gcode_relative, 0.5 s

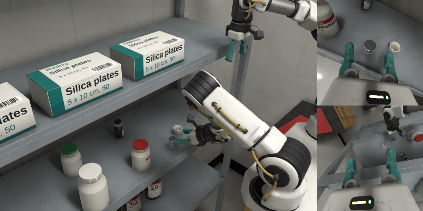R 401 -112 1464, 0 0 -100, 0 100 0, 72. L 497 49 1128, 84 22 -50, 25 -97 -1, 72. Camera -98 764 1889, 59 -59 -55, -70 -71 0

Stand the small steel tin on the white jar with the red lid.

T2 G91 G1 X7.2 Y1.4 Z-7.8 A-0.6 B0.0 C0.0 S72.0
